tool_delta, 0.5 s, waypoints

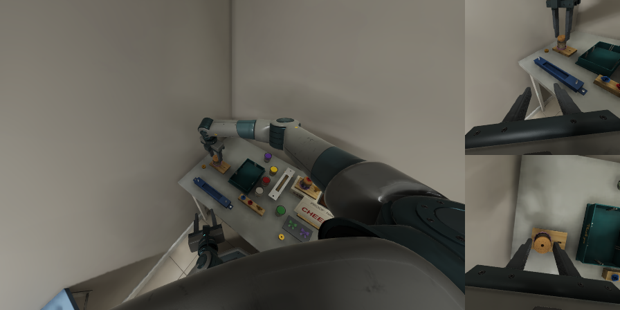R -96 740 552, 7 99 9, 79 0 -61, 56. L -129 738 219, -23 58 78, 96 0 29, 60. Base. Camera 816, 0 79 61, 100 0 0

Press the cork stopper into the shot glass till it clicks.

R503501488500488500500 L500501500500500500500 B500500500
